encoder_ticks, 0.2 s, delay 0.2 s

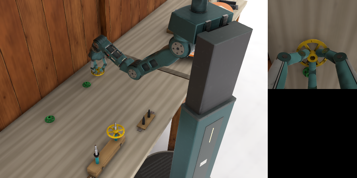R joints -20 39 77 -15 -78 -159, 616 163 854, 1 0 -100, -100 5 -1, 19, tips 0 -16 152, 15 9 152, -16 10 152. Torso joints 611. Base. Camera -664 793 1855, 63 -45 -63, -57 -82 1
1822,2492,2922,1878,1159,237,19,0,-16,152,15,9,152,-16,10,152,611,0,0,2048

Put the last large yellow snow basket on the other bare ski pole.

1699,2411,3178,1874,982,205,4,0,-4,146,0,0,143,-1,2,144,611,0,0,2048
